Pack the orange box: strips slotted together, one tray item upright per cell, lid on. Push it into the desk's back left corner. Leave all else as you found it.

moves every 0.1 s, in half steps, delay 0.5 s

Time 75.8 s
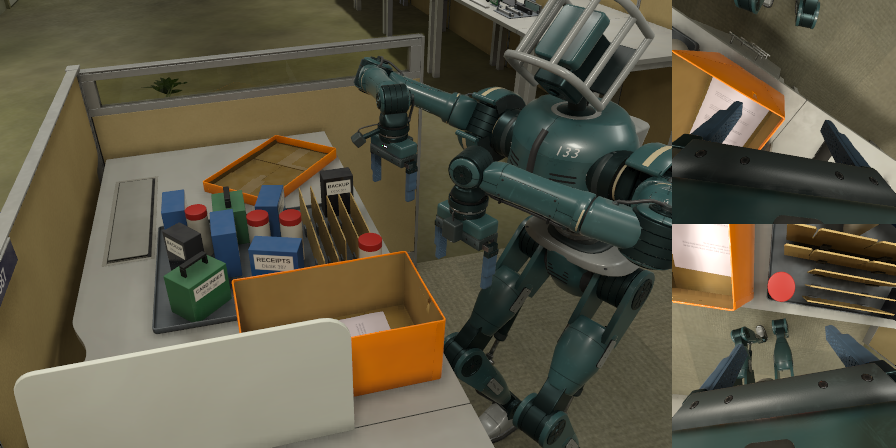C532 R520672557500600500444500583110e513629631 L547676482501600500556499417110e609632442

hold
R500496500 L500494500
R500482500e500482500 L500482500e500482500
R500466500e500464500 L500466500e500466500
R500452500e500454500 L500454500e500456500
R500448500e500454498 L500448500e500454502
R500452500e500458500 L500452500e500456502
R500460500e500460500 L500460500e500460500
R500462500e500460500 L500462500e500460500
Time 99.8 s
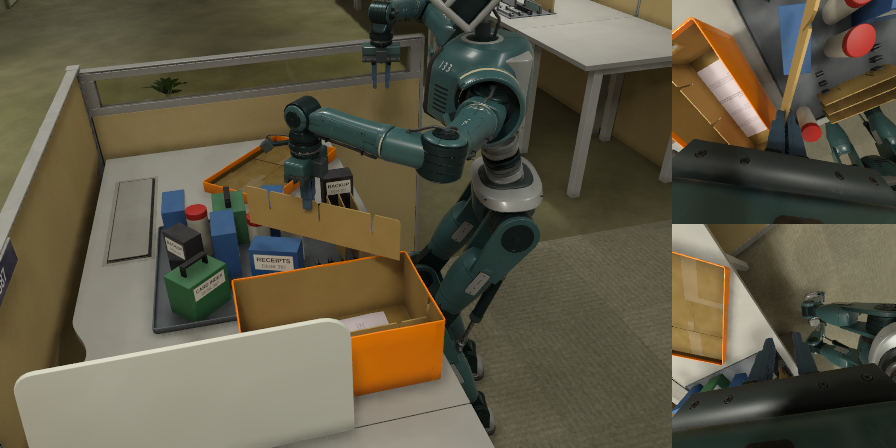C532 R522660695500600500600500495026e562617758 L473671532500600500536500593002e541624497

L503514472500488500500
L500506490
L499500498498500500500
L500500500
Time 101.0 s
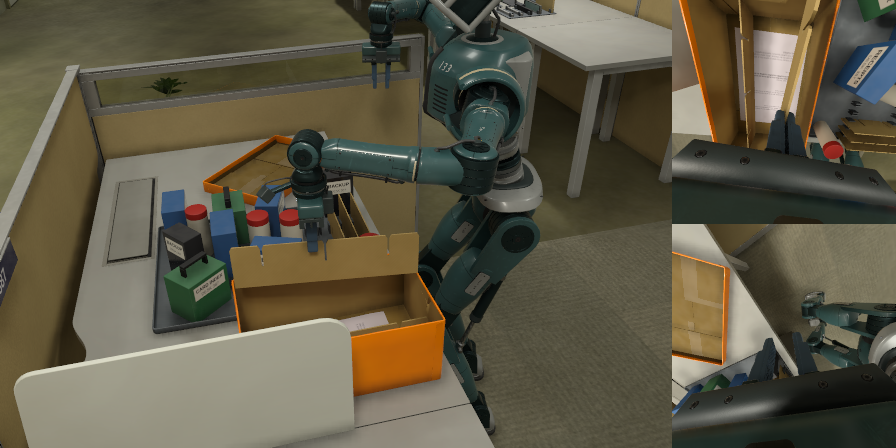C532 R522660695500600500600500495026e562617758 L476674501500600500491500600002e550627494

L499552496500480498500
L499556498500484498500
L500562498500490498500
L500564500500496500500
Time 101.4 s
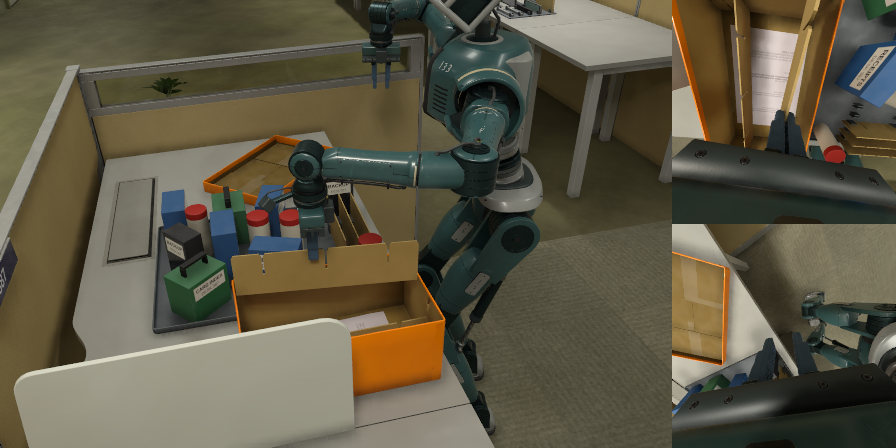C532 R522660695500600500600500495026e562617758 L476680501500600501490499600002e551628494

L500566500e492506500
L500568500e487506503
L500566500e485504503
L500554500e486508505
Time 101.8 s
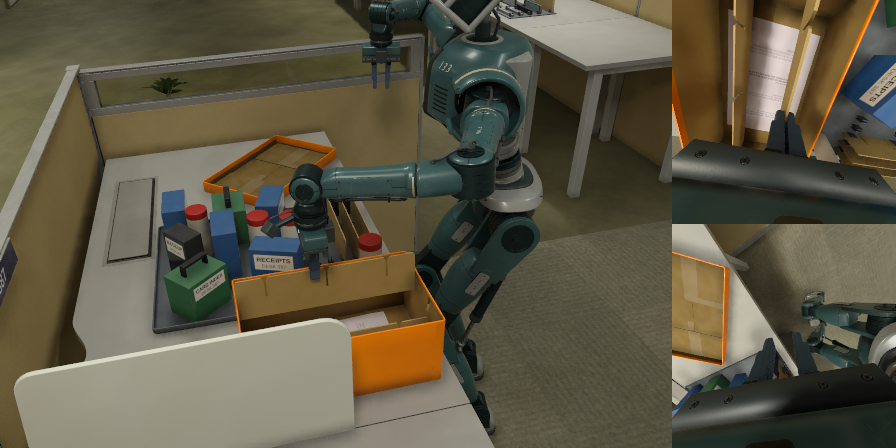C532 R522660695500600500600500495026e562617758 L476692501502600501479499598002e550629494

L500536500
L500524500
L500516500
L500508500
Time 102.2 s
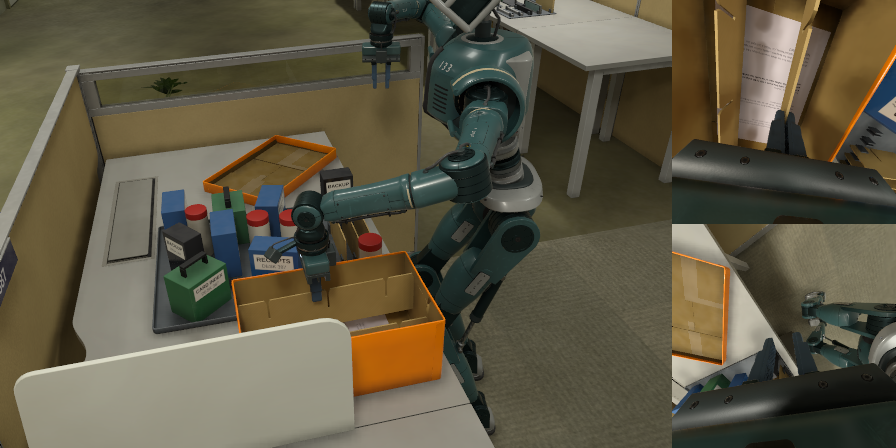C532 R522660695500600500600500495026e562617758 L476707501501600501478499598002e548631495

hold
L500500500
hold
L500500500500500500515
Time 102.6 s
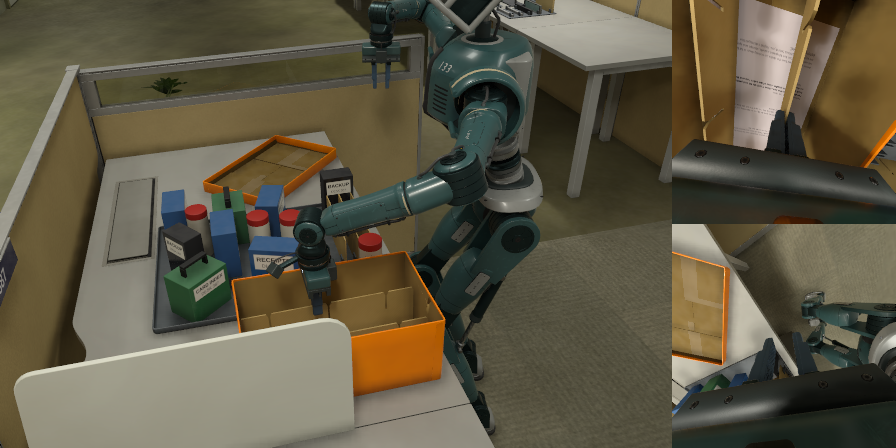C532 R522660695500600500600500495026e562617758 L476715501501600501478499598002e545633496

hold
hold
hold
hold
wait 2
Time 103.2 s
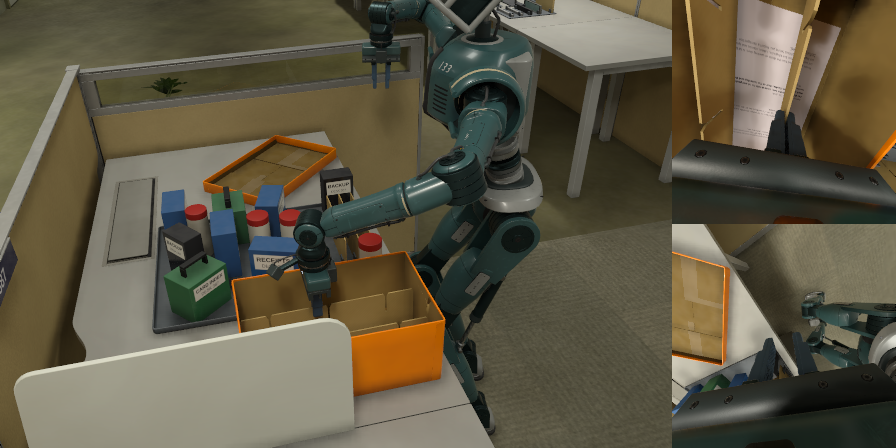C532 R522660695500600500600500495026e562617758 L476715501501600501478499598009e545633496

L500466500
L500432502
L502414511500504500500
L503414523500512500500
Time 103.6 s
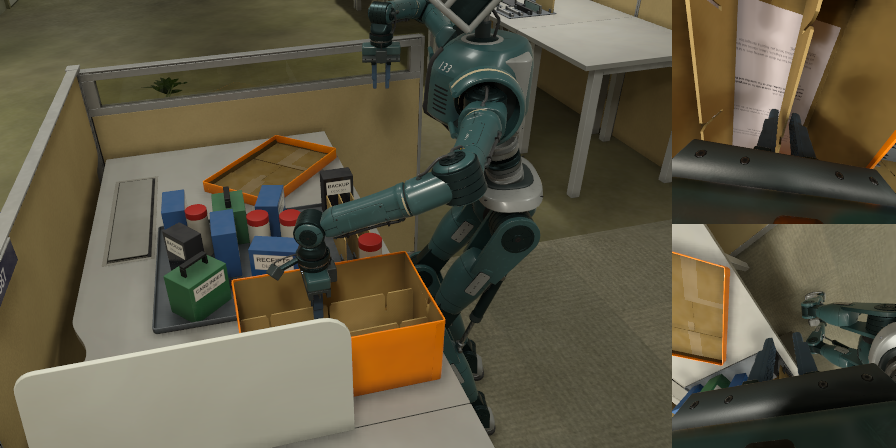C532 R522660695500600500600500495026e562617758 L476715501501600501478499598017e545633496

L505424548500522500500
L509440574500534500500
L510464597498546500500
L511484610498554500500
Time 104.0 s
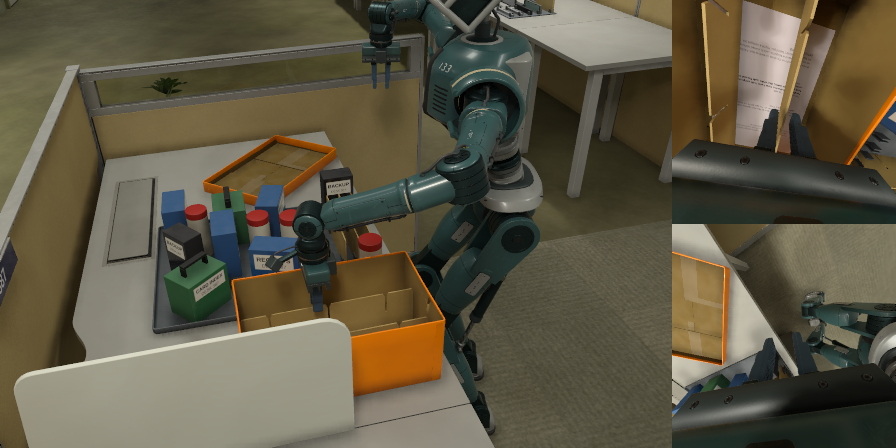C532 R522660695500600500600500495026e562617758 L476708501501600501478499598017e547632495

L511496616500556500500e471488511
L513500616500558500500
L511500616500560500500
L513502616500560500500
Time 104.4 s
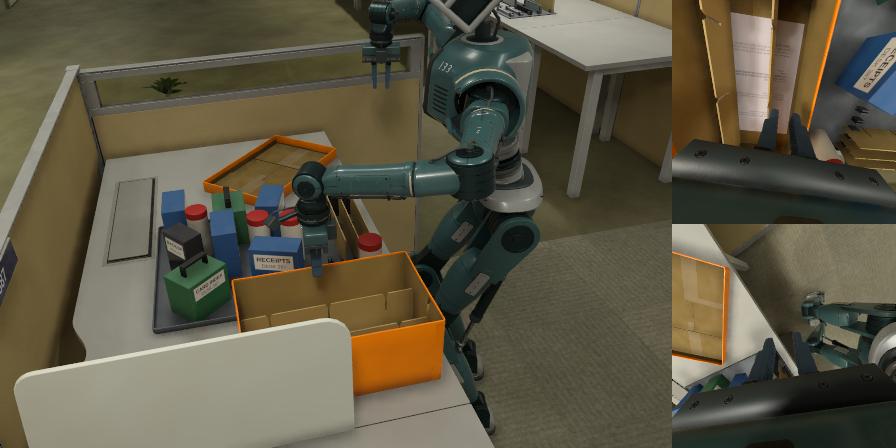C532 R522660695500600500600500495026e562617758 L477692511501600501494499600017e550629494

L513500616502560500500
L513500616500558500500
L511500616500558500500e430488545
L511500616500558500500e428488552
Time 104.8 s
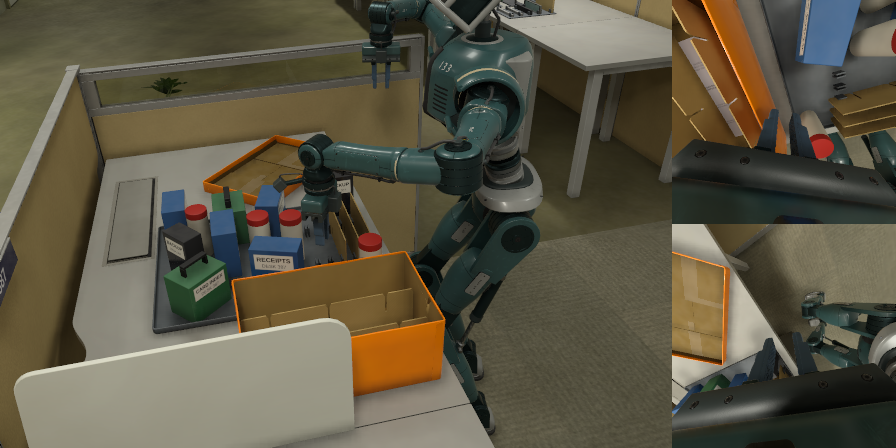C532 R522660695500600500600500495026e562617758 L480690538501600499540500592017e540627498

L512500614502556500500e427488565
L513504610500552500500e430494568
L508512584500540502500
L505518555501524502500
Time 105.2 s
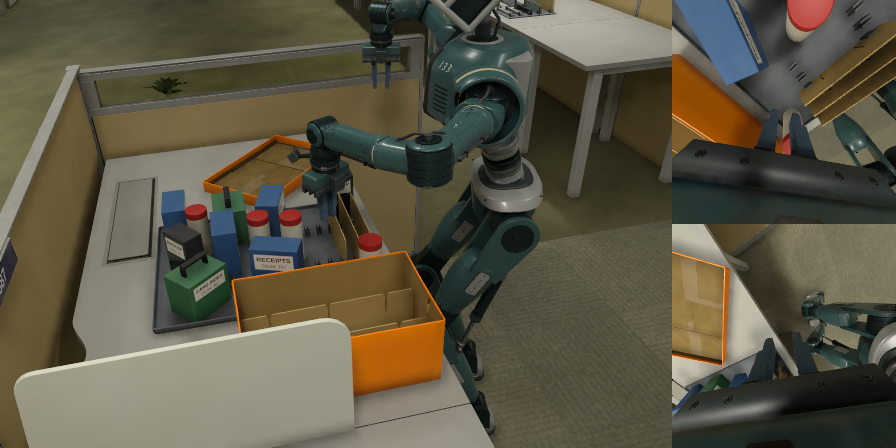C532 R522660695500600500600500495026e562617758 L482690560500600499572500569017e530627503

L502514527502512500500
hold
hold
L500500500
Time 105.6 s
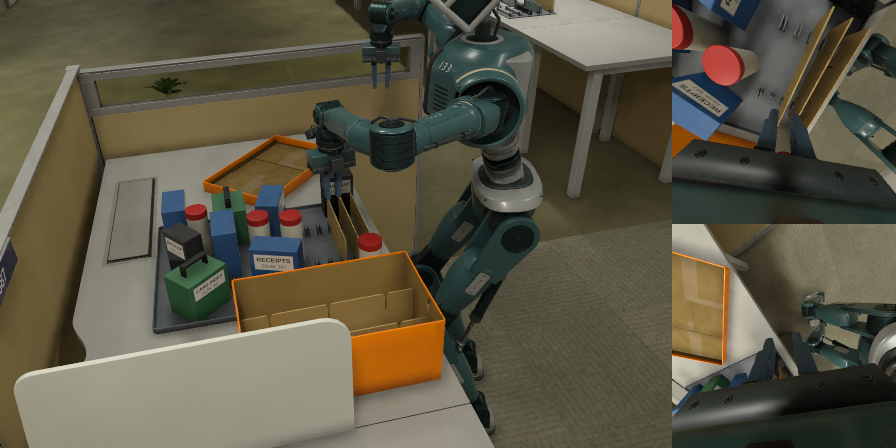C532 R522660695500600500600500495026e562617758 L485690587500600498596501529017e511625520

hold
hold
L500516498
L499534498502500499500
